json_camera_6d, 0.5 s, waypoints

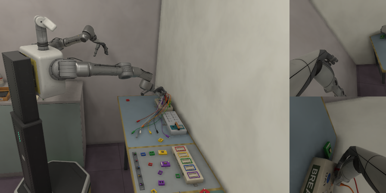R 175 17 2010, 70 72 -1, 41 -39 82, 1, tips 18 38 122, 19 61 123, 7 49 67, -11 47 60. L -380 -367 2067, -6 90 42, -72 26 -65, 104, tips 9 10 133, 25 -112 135, 7 -113 135, -11 -113 131. Base. Camera 901, 5 -90 -42
{"right": {"position": [0.175, 0.017, 2.010], "rotation": [-0.589, 0.577, 0.566, 0.412, -0.388, 0.824], "gripper": 0.001, "thumb": [0.018, 0.038, 0.122], "index": [0.019, 0.061, 0.123], "middle": [0.007, 0.049, 0.067], "ring": [-0.011, 0.047, 0.060]}, "left": {"position": [-0.380, -0.367, 2.067], "rotation": [0.695, 0.340, -0.633, -0.717, 0.259, -0.648], "gripper": 0.104, "thumb": [0.009, 0.010, 0.133], "index": [0.025, -0.112, 0.135], "middle": [0.007, -0.113, 0.135], "ring": [-0.011, -0.113, 0.131]}, "base": [0.000, 0.000, 0.000]}

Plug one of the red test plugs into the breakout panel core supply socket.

{"right": {"position": [0.141, -0.044, 1.998], "rotation": [-0.622, 0.534, 0.573, 0.423, -0.387, 0.820], "gripper": 0.004, "thumb": [0.018, 0.036, 0.121], "index": [0.019, 0.065, 0.122], "middle": [0.007, 0.048, 0.071], "ring": [-0.011, 0.046, 0.063]}, "left": {"position": [-0.380, -0.367, 2.067], "rotation": [0.695, 0.340, -0.633, -0.716, 0.259, -0.648], "gripper": 0.104, "thumb": [0.009, 0.010, 0.133], "index": [0.025, -0.112, 0.135], "middle": [0.007, -0.113, 0.135], "ring": [-0.011, -0.113, 0.131]}, "base": [0.000, 0.000, 0.000]}
